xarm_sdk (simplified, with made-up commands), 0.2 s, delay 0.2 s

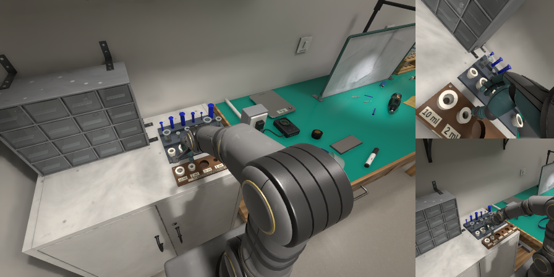R 442 9 60, 0 -1 -100, 100 -1 0, 36, tips 12 15 105, 20 64 105, 5 64 105. Base. Head -24 46. Camera 12 126 603, 63 -28 -72, -41 -91 0
arm.set_servo_cartesian([442.2, 9.0, 60.3, 179.8, 0.3, 89.5])
arm.set_gripper_position(382)
arm.move_thumb(12.2, 15.2, 104.9)
arm.move_index(19.9, 64.0, 105.4)
arm.move_middle(5.4, 64.0, 105.4)
base.move(0.0, 0.0, 0.0)
head.move(-24.1, 46.0)

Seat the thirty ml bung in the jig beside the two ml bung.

arm.set_servo_cartesian([516.6, 4.6, 53.6, 179.7, 0.3, 89.5])
arm.set_gripper_position(522)
arm.move_thumb(12.3, 8.1, 104.8)
arm.move_index(19.9, 70.8, 105.3)
arm.move_middle(5.3, 70.3, 105.4)
